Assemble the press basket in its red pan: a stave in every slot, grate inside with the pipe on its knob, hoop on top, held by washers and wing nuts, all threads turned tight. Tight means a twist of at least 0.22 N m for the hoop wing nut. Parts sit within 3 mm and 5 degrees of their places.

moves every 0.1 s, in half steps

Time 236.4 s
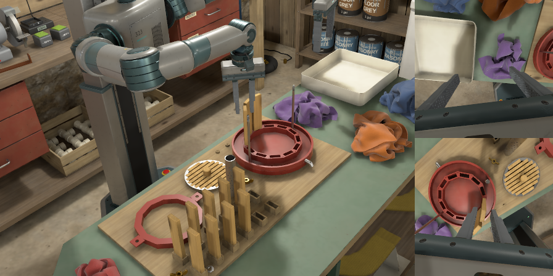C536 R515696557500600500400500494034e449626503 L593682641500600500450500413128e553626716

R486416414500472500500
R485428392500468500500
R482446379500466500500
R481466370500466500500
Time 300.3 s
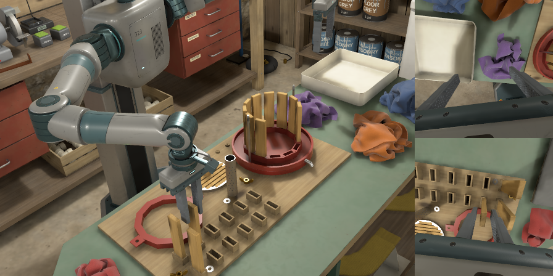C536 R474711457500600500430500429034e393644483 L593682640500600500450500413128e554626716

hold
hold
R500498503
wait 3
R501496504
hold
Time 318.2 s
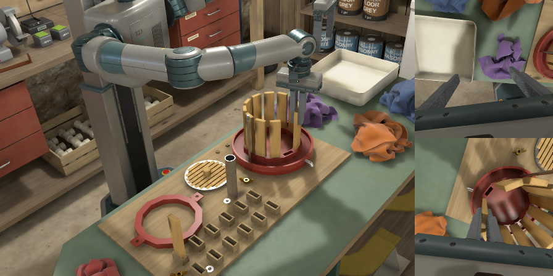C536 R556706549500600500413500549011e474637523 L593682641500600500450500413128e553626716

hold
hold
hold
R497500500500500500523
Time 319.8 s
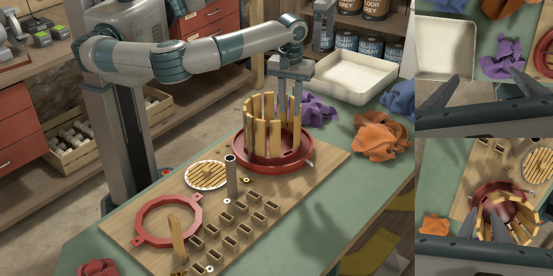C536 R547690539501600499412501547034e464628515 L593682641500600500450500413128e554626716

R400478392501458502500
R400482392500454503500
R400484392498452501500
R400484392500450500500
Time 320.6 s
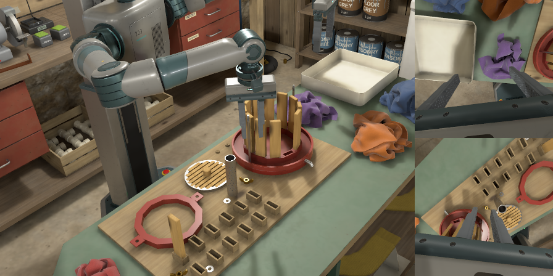C536 R516685504501600500400501497034e431630493 L593682641500600500450500413128e554626716

R399498391500452503500e406508467
R400500392498450501500
R400504392500450500500
R400506392500450500500
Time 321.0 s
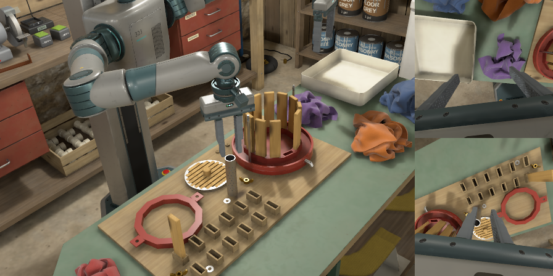C536 R500685486500600500405500470034e415631487 L593682641500600500450500413128e553626716

R400508392500452500500
R400510392498452501500
R401512394498452501500
R401516394498452501500
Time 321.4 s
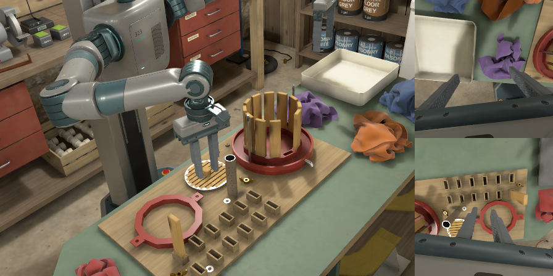C536 R484687469500600500416501445034e401635484 L593682641500600500450500413128e553626716

R403520395498458501500
R409534401500468500500
R417554412e450524497
R436578430e463528497
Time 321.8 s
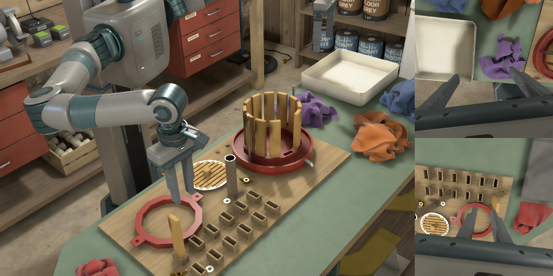C536 R470692452500600501429501430034e391639483 L593681641500600500450500413128e554626716

R457600455
R477602475497498500500
R488590491
R494562499
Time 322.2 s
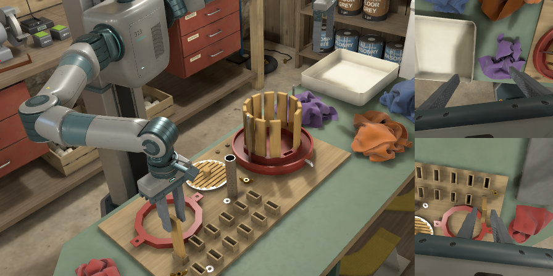C536 R464708446500600501430501429034e387644483 L593682640500600500450500413128e554626716

R497532502
hold
hold
hold
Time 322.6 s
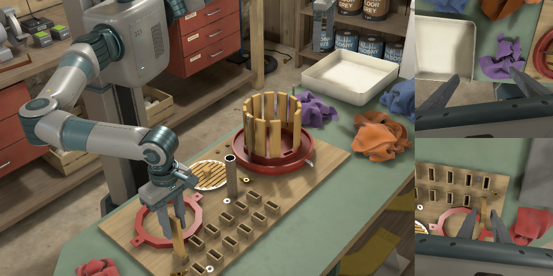C536 R464712446500600500430500429034e386646483 L593682641500600500450500413128e554626716

hold
hold
R501496504
R504496505
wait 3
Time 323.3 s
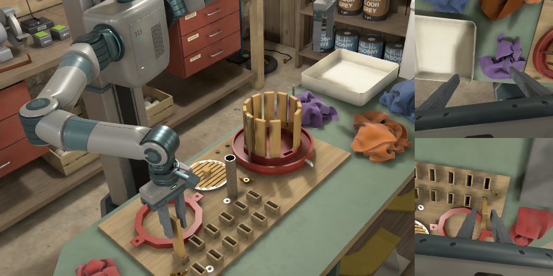C536 R464712446500600500430500429034e387646483 L593682641500600500450500413128e554626716

hold
R498498504500500500466
hold
hold
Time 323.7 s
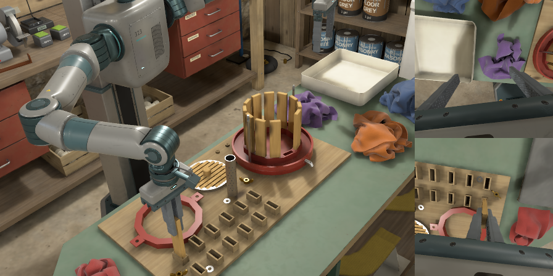C536 R464712447500600500430500429011e386646483 L593682641500600500450500413128e554626716

hold
R498488501
R498462501
R500432503
R503402508500496500500
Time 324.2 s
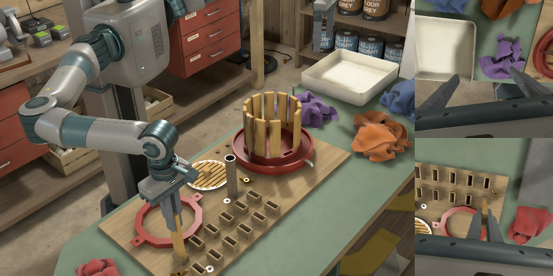C536 R464706446501600500430501429011e386645483 L593682640500600500450500413128e554626716

R514390519500488500500
R533392541500480500500
R555404564498474501500e552460504
R571422586500470503500e562458506
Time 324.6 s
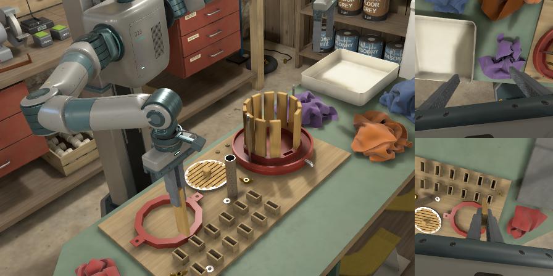C536 R470690453501600500438500422011e390639483 L593681641500600500450500413128e554626716

R584434600500468500500
R589444606501468502500
R593448608500468500500
R593450608500468500500
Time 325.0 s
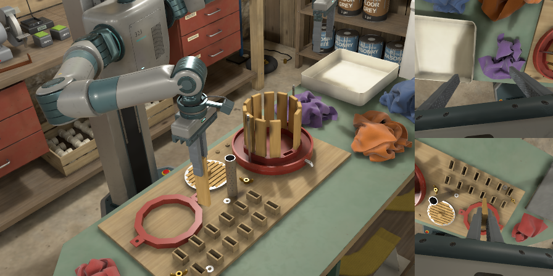C536 R484681469500600500453500412011e401633485 L593682641500600500450500413128e554626716

R591452609500468500500
R591452609502468499500
R591452609502466499500
R593452608502466499500e599466533
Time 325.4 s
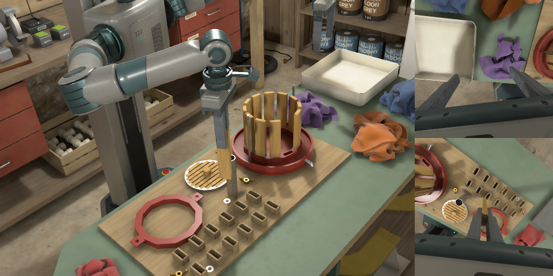C536 R499674486500600500470500405011e415629488 L593682641500600500450500413128e554626716

R593452608500466500500e600458541
R593452608500468500500e597440550
R591452609500468500500
R590452608500468500500
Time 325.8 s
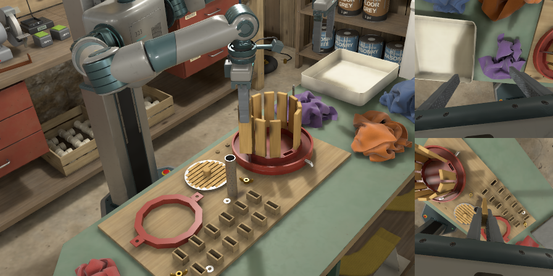C536 R515667503499600500488500401011e430620495 L593682641500600500450500413128e553626716

R591452607502468499500
R591452607500468497500
R593454608500466497500e604462580
R591454609499466498500e599452591
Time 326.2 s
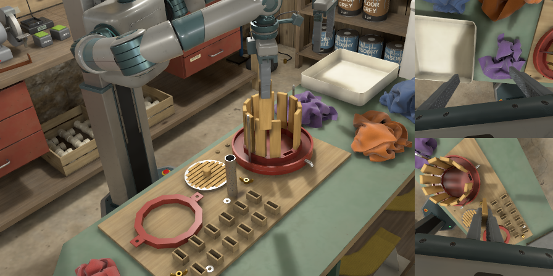C536 R530659520500600500506500400011e446615505 L593682641500600500450500413128e553626716

R589458606499468498500e596456596
R585472601499470498500e592474594
R575498588499472498500
R561536572500474500500
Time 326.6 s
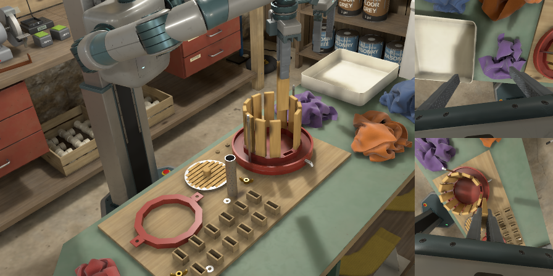C536 R542655534500600500521500402011e461609520 L593682641500600500450500413128e553626716

R542572551502474499500
R524606529502472499500
R510626513502470499500
R501636504502470499500
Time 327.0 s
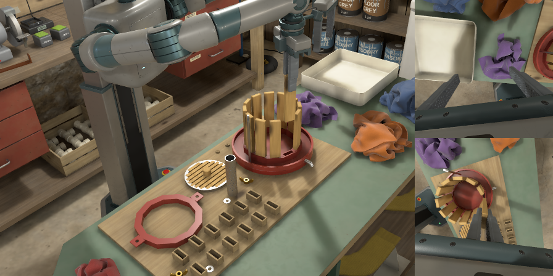C536 R548672541500600500538500407011e466616521 L593682641500600500450500413128e553626716

R497628502502472499500
R497608502500476500500
R496578501500482500500
R497544500
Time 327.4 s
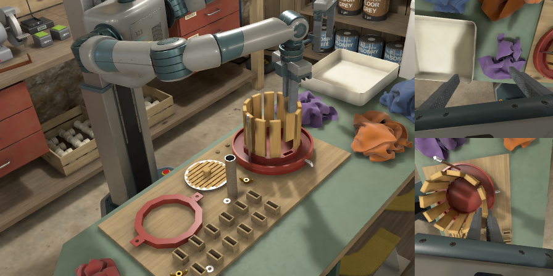C536 R548690541499600500549500413011e467627517 L593682641500600500450500413128e553626716

hold
R497504500
hold
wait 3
R494498499
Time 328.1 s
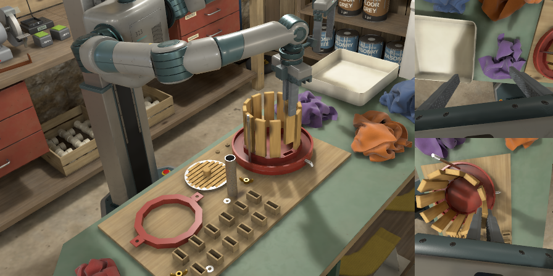C536 R549691541499600500550500414011e467628517 L593682641500600500450500413128e553626716

R493498498
hold
hold
hold
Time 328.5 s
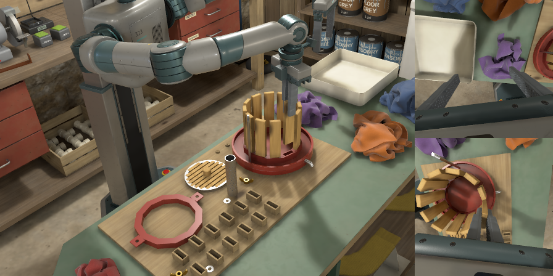C536 R548691541499600500550500414011e466628517 L593682641500600500450500413128e553626716

R497520500
R497540500
R497554500
R499552498
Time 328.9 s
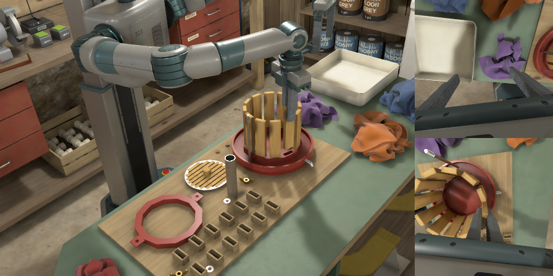C536 R548697541499600500550500414011e467631516 L593682641500600500450500413128e553626716

R497540500
R497532500
R497528500
R497528500
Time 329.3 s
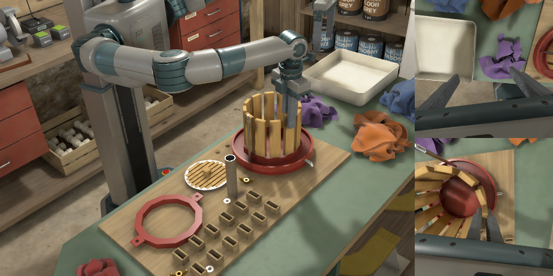C536 R548703541499600500550500414011e467634516 L593682641500600500450500413128e553626716

R497530500
R497526500
R497516500
R497506500500500497500e500502500
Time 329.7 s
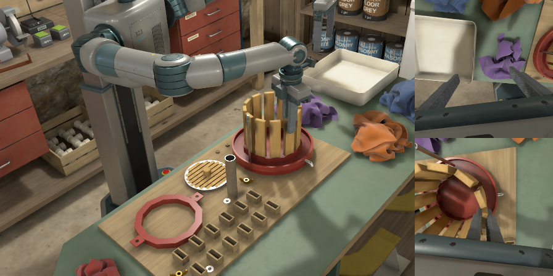C536 R548707541499600500550500414011e467637515 L593682641500600500450500413128e553626716

hold
hold
hold
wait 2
R497500500500500500539
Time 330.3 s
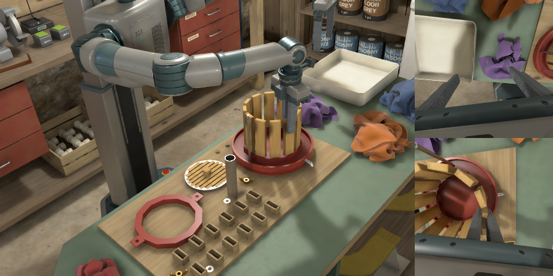C536 R548707541500600500550500414011e467636515 L593682641500600500450500413128e553626716

hold
hold
hold
R497494500
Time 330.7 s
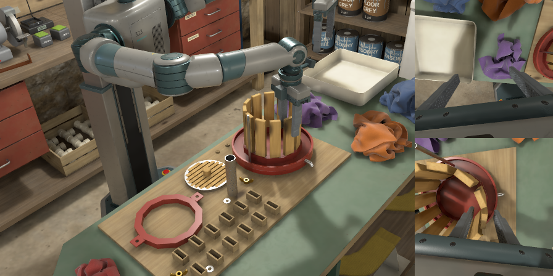C536 R548708541500600500550500414050e467636515 L593682641500600500450500413128e553626716

R497476500
R496452501
R490424500500504500500
R478404497500510500500
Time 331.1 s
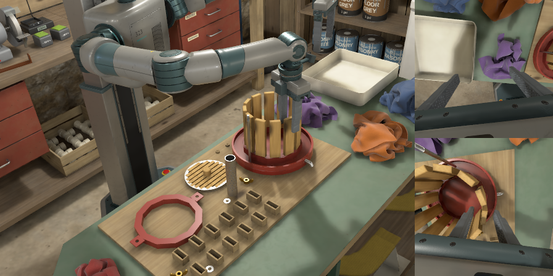C536 R548702541500600500550500413050e466634515 L593682641500600500450500413128e553626716

R451402491500516500500
R420410487500520500500
R391434481500522500500
R371454476500524500500
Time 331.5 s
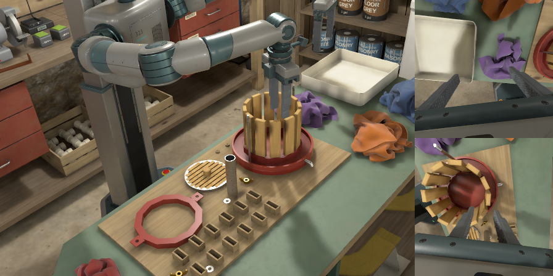C536 R538687539501600500541500409050e458625510 L593682641500600500450500413128e553626716

R357476474501524502500
R352490475501526502500e384486431
R351504473501526502500e382498435
R352514475501526502500e380506439
